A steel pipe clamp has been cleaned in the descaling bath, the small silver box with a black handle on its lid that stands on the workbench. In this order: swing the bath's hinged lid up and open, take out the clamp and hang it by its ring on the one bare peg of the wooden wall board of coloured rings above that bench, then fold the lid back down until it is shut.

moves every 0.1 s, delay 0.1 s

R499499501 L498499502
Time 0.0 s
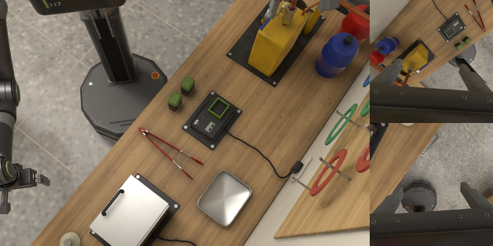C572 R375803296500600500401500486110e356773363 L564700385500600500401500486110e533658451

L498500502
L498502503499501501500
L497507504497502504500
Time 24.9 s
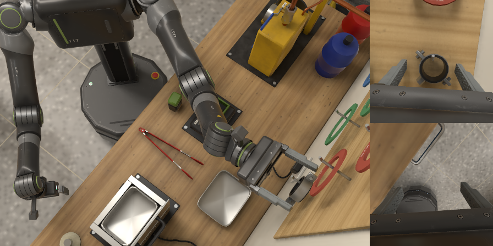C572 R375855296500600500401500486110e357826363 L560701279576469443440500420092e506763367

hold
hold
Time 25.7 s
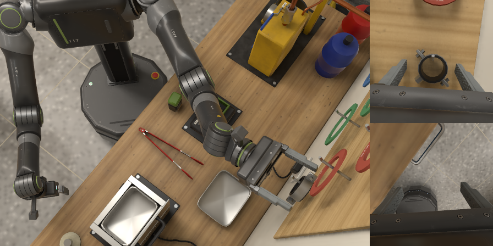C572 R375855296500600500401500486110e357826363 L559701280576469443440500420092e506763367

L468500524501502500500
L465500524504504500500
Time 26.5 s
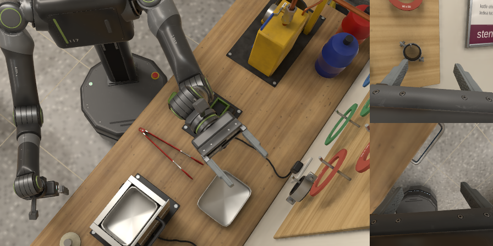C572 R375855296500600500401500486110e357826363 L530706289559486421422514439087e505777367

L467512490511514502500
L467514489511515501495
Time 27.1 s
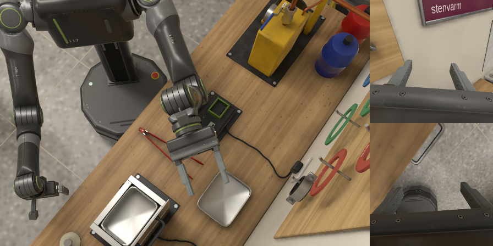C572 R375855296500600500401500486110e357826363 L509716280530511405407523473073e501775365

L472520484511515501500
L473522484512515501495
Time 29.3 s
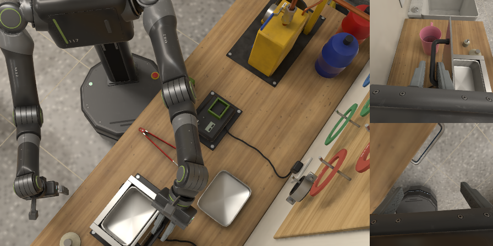C572 R375855296500600500401500486110e357826363 L479780258458564436420507560022e492770362

hold
L500500504500500500495
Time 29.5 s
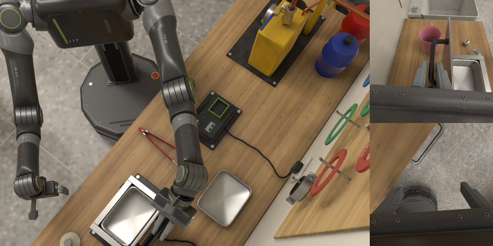C572 R375855296500600500401500486110e357826363 L479780258458564436420507560017e492770362

hold
L500500504500500500496
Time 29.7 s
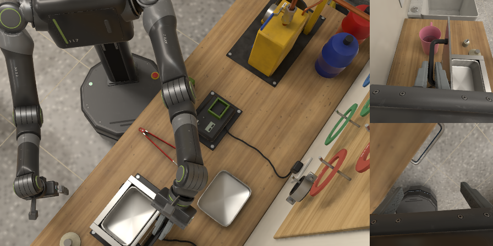C572 R374855296500600500401500486110e357826363 L479780258458564436420507560012e492770362

hold
L500500504500500500497
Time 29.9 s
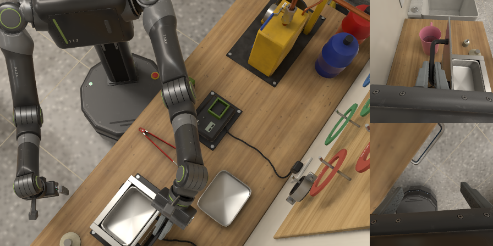C572 R375855296500600500401500486110e357826363 L479780258458564436420507560010e492770362

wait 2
L491499510503500501500
L482497518505500502500
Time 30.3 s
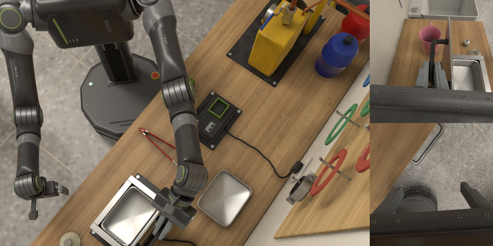C572 R375855296500600500401500486110e357826363 L478780258458564436420506560010e492770362

L474498524507500504500
L470501527509500505500
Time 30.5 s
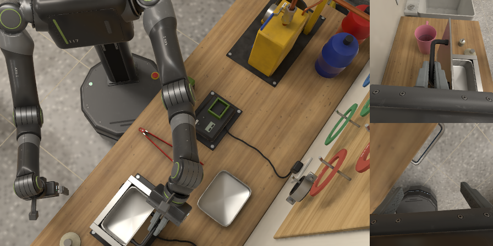C572 R375855296500600500401500486110e357826363 L474779262457566439420503560010e492773362

L469505527511500505504
L469509527511500505500
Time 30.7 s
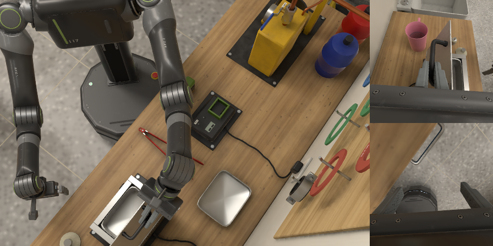C572 R374855296500600500401500486110e357826363 L467779267454568443420496559010e491778362

L470513526510500505500
L471516525510501505500
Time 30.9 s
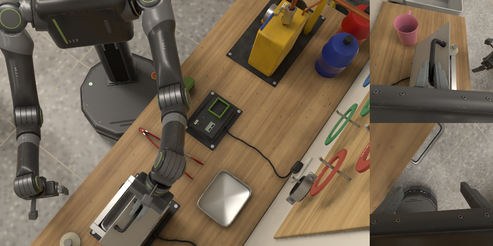C572 R374855296500600500401500486110e357826363 L460781273452571449420489559010e488782362

L474520523510501506500
L475523521510501506500
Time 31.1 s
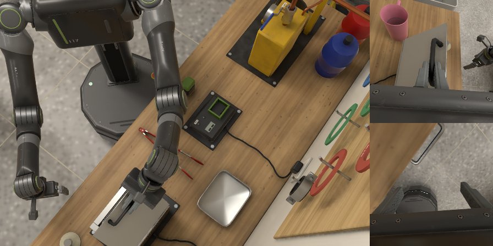C572 R375855296500600500401500486110e357826363 L454785277449573455421481559010e486786363

L478526520510501505500
L480529518509501504500
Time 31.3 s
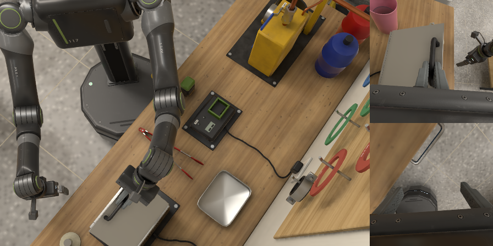C572 R375855296500600500401500486110e357826363 L449791282445574460423474558010e484791363

L483531515509501505500
L486531513509502505500
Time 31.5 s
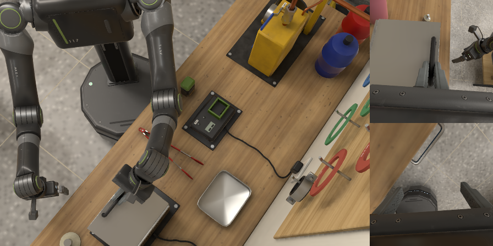C572 R375855296500600500401500486110e357826363 L445798285443575466424468557010e482796365

L490528510508501504500
L493523507506501503500
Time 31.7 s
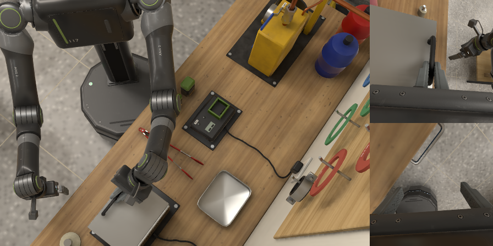C572 R375855296500600500401500486110e357826363 L442804287440574472426461555010e481800366

L497512504503501502500
L499503503501500501500
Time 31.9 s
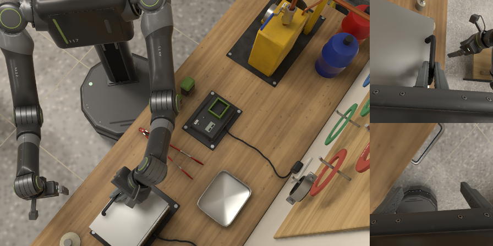C572 R375855296500600500401500486110e357826363 L441809288438574475427458554010e480802367

hold
hold
L499500502501500500520
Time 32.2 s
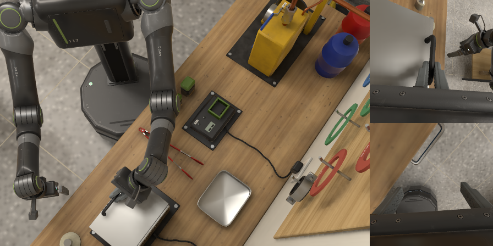C572 R375855296500600500401500486110e357826363 L441809288438574475428457554010e480803367

hold
L499500502500500500500
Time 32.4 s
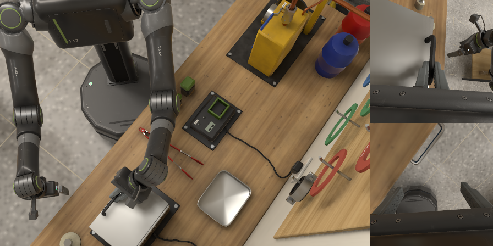C572 R375855296500600500401500486110e357826363 L441809288438574475428457554010e480802367

hold
hold
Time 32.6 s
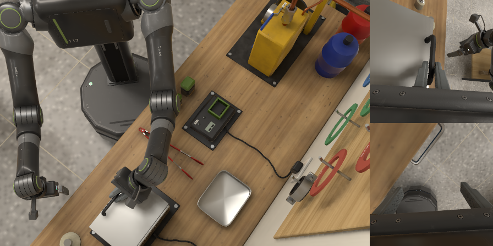C572 R375855296500600500401500486110e357826363 L441809288438574475428457554019e480802367

hold
L505494503500500500522
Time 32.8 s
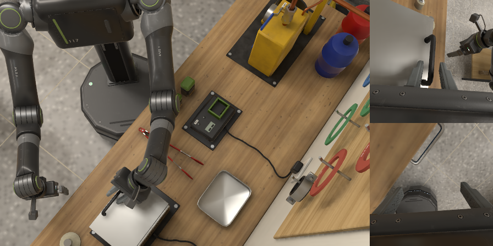C572 R374855296500600500401500486110e357826363 L440809288438574475428457554030e480803367

L512485506
L520476509500500500540
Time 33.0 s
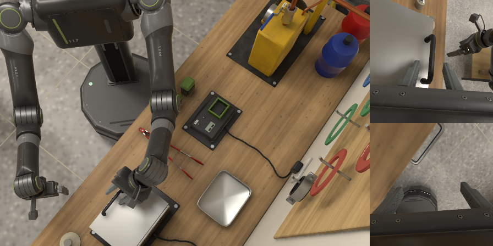C572 R374855296500600500401500486110e357826363 L442808289438574476428457554051e480802367

L525470511499500500533
L526469512500500500540
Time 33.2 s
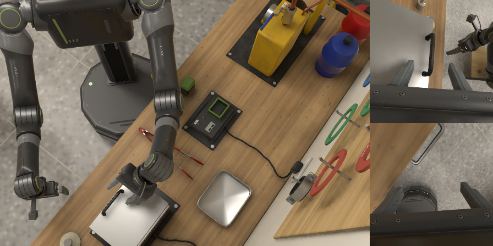C572 R375855296500600500401500486110e357826363 L447802290438574475428457554073e484801366

L524471511500500500530
L516479508
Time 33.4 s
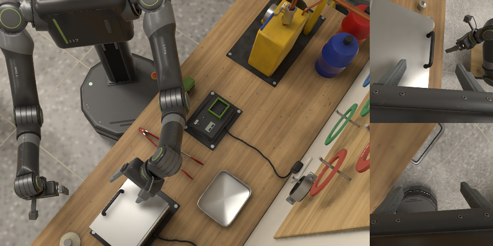C572 R375855296500600500401500486110e357826363 L452795293438574475427457554102e488798366

L507491505
L501498502
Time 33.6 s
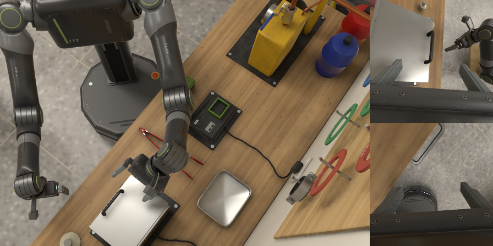C572 R375855296500600500401500486110e357826363 L455792294438574475427457554110e491795366

hold
hold
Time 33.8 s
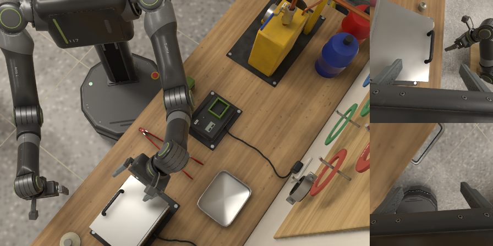C572 R375855296500600500401500486110e357826363 L455792294438574475427457554110e492795366

hold
L500499502
L501499502
hold
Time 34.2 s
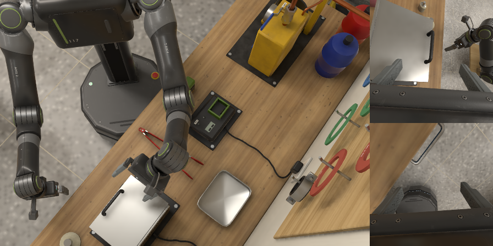C572 R375855296500600500401500486110e357826363 L455791294438574475427457554110e492795366

hold
hold
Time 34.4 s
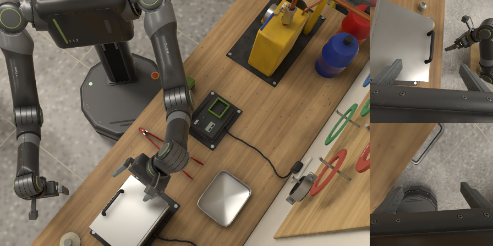C572 R375855296500600500401500486110e357826363 L456791294438574475427457554110e492795366

hold
hold
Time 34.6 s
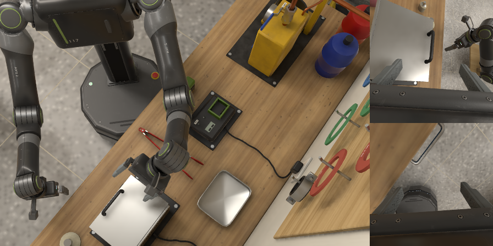C572 R375855296500600500401500486110e357826363 L456791294438574475427457554110e492795366

hold
hold
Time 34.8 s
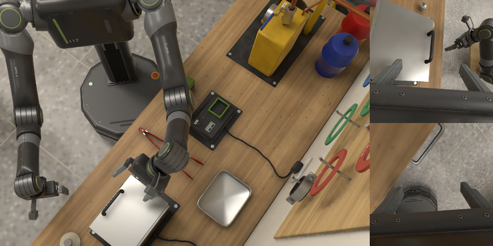C572 R375855296500600500401500486110e357826363 L456791294438574475427457554110e492795366

hold
hold
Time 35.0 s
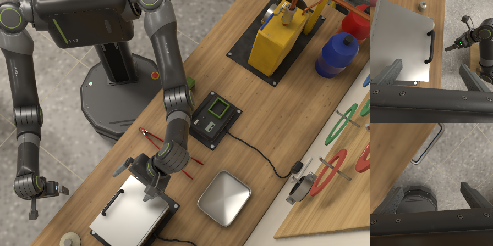C572 R375855296500600500401500486110e357826363 L456791294438574475427457554110e492795366

done
